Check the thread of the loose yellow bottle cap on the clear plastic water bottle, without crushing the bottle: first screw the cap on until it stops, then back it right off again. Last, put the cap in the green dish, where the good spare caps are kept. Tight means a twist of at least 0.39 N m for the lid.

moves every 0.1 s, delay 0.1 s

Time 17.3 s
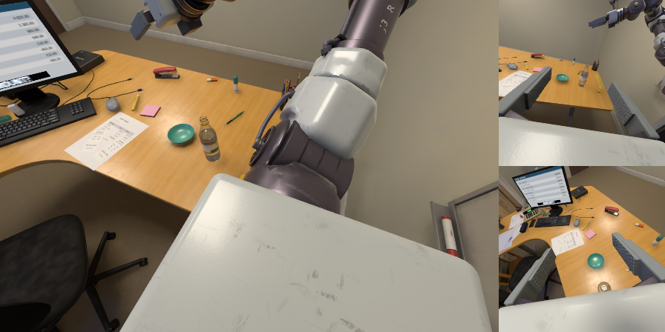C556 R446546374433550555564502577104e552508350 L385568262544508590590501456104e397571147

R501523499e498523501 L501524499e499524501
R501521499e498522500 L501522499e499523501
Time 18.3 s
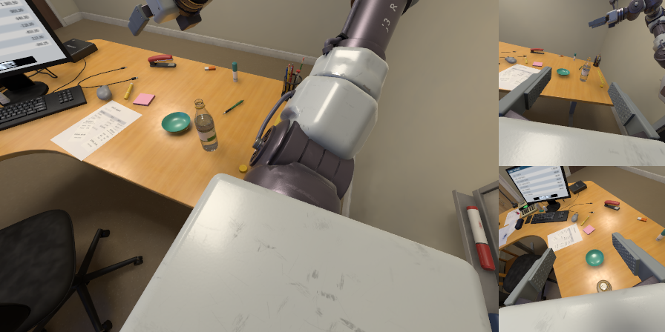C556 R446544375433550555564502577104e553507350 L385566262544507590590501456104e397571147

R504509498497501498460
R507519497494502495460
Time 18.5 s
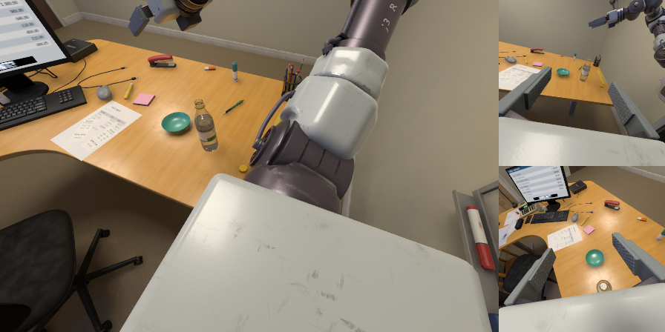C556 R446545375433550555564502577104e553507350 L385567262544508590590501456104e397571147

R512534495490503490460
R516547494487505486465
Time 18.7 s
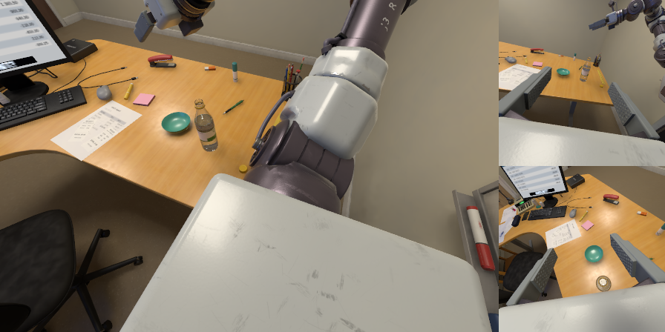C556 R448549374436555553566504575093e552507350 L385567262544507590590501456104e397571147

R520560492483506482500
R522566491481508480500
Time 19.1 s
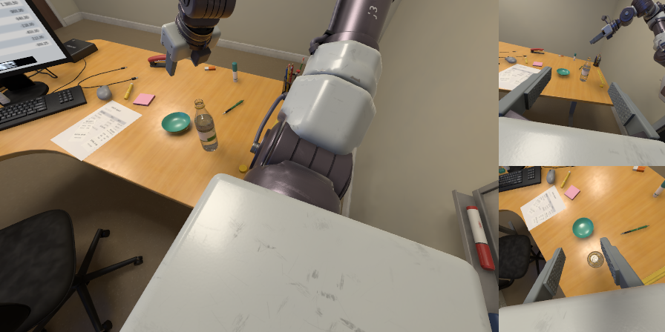C556 R455572371456579543573503568062e546504351 L385567262544508590590501456104e397571147

R516538493489505487500
R512525495492503491500
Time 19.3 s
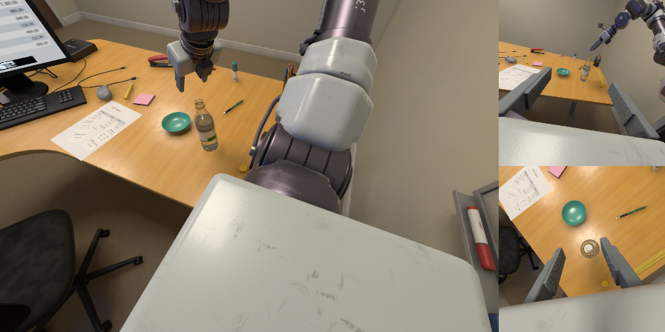C556 R458582370467587537576501565062e540502352 L385567262544508590590501456104e397571147

R507513497
hold
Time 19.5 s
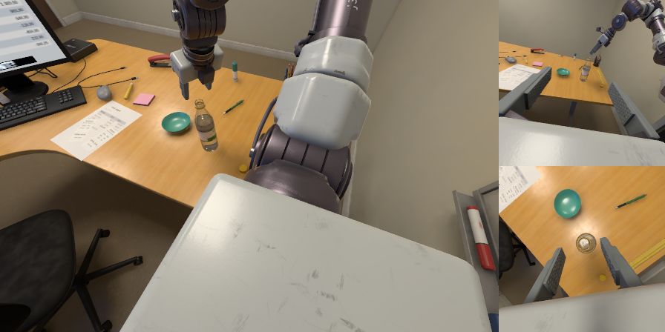C556 R460586369473590533577500564062e537502353 L385567262544508590590501456104e397571147

R501500499500501500500
hold
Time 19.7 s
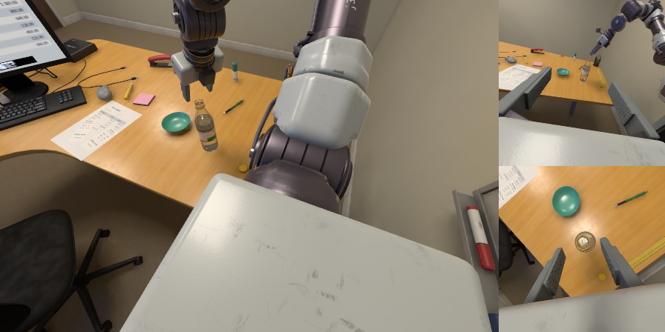C556 R460587369473590533577500563062e536503353 L385567262544508590590501456104e397571147

hold
hold
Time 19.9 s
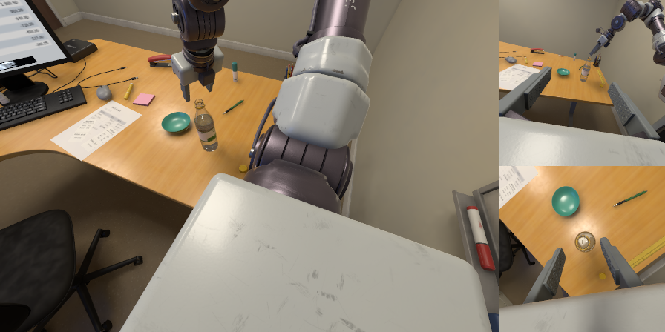C556 R460587369473591533578500563062e536502353 L385567262544507590590501456104e397571147

hold
hold
R502498498
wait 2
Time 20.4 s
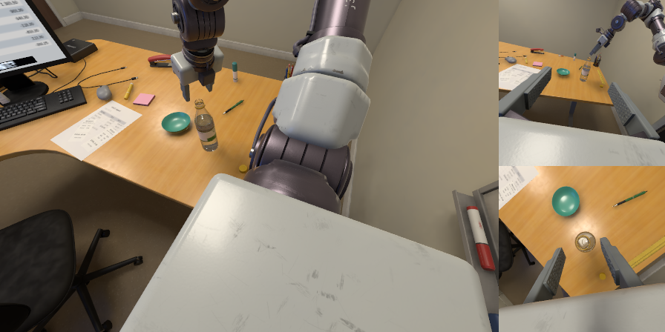C556 R460587369473590533578500563062e536502353 L385567262544507590590501456104e397571147

hold
R499504502503500502500
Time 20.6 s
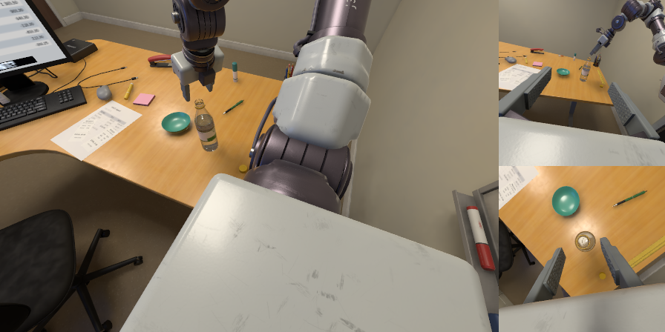C556 R461587369473590533578500563062e536502353 L385567262544507590590501456104e397571147

R497510505506500505500
R494519508510499508500
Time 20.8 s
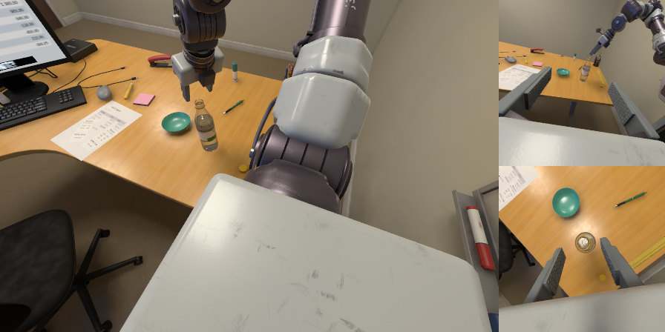C556 R460588370472589535578500563062e536503354 L385567262544507590590501456104e397571147

R492524511512500510500
R491526512514500511500
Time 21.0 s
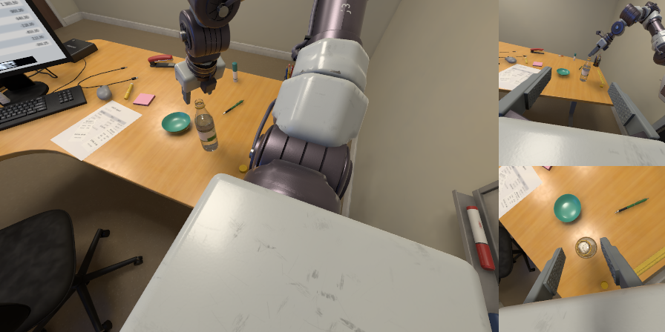C556 R459592371467585541577500563062e536506356 L385567262544507590590501456104e397571147

R491525511514500511500
R494520508512500510500
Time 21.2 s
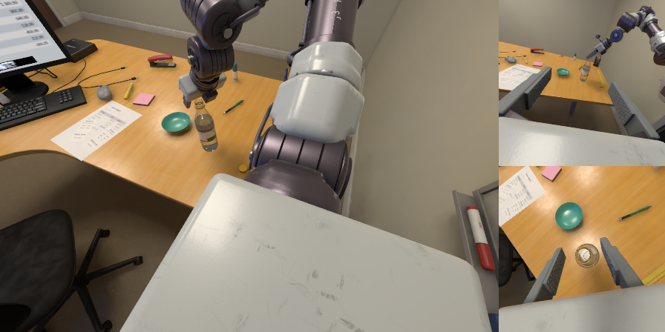C556 R457597374461578548578500563062e534511359 L385567262544508590590501456104e397571147

R496513505508500507461
R499506502505500504500
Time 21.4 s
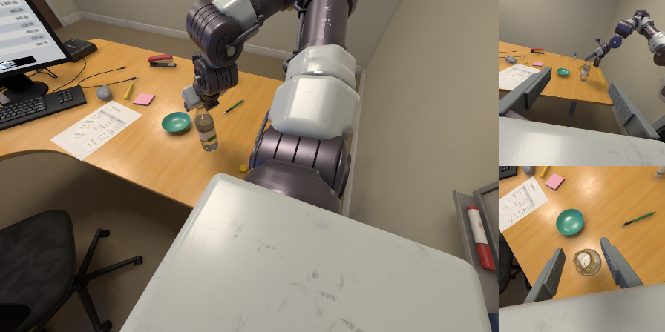C556 R456601375457572554578500563062e532516362 L385567262544508590590501456104e397571147

hold
hold
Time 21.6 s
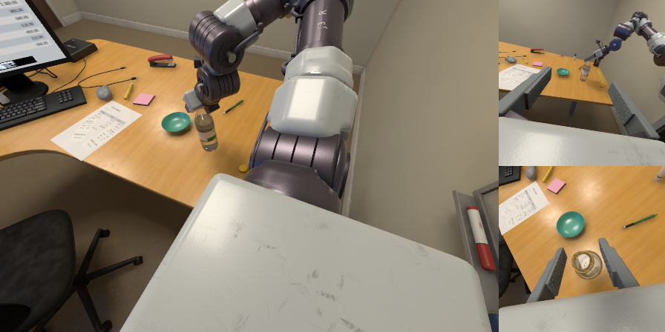C556 R455602376455570556578500563053e531519363 L385567262544508590590501456104e397571147

hold
hold
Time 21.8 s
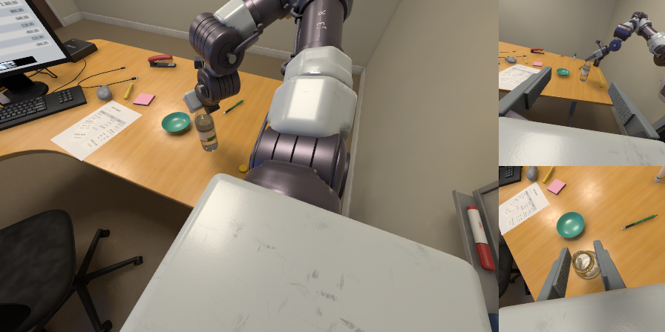C556 R455602376455569556578500563035e531519363 L385567262544507590590501456104e397571147

hold
hold
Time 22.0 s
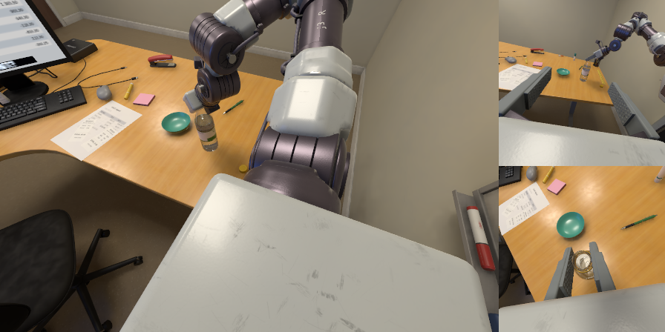C556 R455602376455570556578500563026e531519363 L385567262544507590590501456104e397571147

hold
R501499499500500500495
